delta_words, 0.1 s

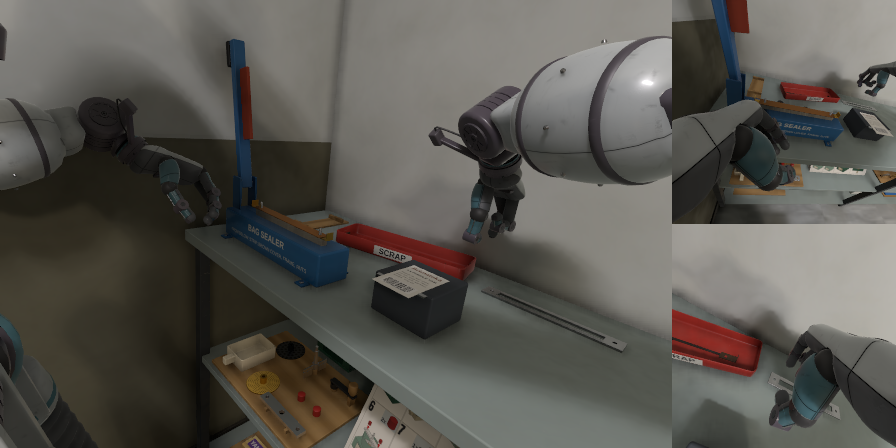R 311 210 684, -1 100 6, 76 -3 65, 28, tips 24 25 133, 25 92 136, 9 55 93. L -255 227 738, 53 70 -47, -58 -11 -81, 30, tips 21 -33 153, 30 -83 155, 6 -83 155. Base. Camera 334, 3 29 96, 99 -10 0

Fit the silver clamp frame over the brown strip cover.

R right 56 near 18 tipaway 0 close 1t500500500i500500500m500500500 L right 0 tipaway 0 open 1t500500500i500500500m500500500 B500500500
